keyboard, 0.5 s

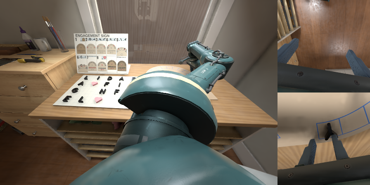R 427 347 643, 39 92 5, -15 0 99, 37. L -386 60 -143, 0 100 0, -31 0 -95, 110. Base. Head -72 40. Camera 1196, 0 64 76, 100 0 0

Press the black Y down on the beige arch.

R> r21 w1 x1
